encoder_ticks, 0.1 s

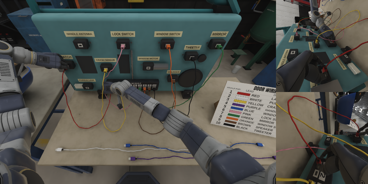R joints -16 56 -51 44 39 -32 -59, 644 192 138, 71 1 -70, -3 100 -1, 9, tips 15 29 125, 15 64 125, 7 43 74, -10 40 66, -21 40 59. L joints 44 72 -19 42 71 -94 -123, 647 429 322, 67 0 -74, 1 100 1, 11, tips 15 -28 124, 15 -66 126, 6 -43 71, -10 -40 63, -22 -39 57. Torso joints 591. Base. Head 0 48. Camera 114 3 710, 67 0 -75, 0 -100 0
1867,2687,1469,2548,2494,1682,1379,9,15,29,125,15,64,125,7,43,74,-10,40,66,-21,40,59,2545,2872,1831,2521,2860,975,650,11,15,-28,124,15,-66,126,6,-43,71,-10,-40,63,-22,-39,57,591,0,0,2048,2048,2594

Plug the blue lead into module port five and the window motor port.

1895,2644,1461,2669,2402,1622,1466,9,14,29,125,15,64,125,7,44,74,-10,40,66,-21,40,58,2585,2840,1818,2619,2883,942,699,11,15,-28,124,15,-65,126,6,-43,73,-10,-41,65,-21,-39,59,590,0,0,2048,2050,2594
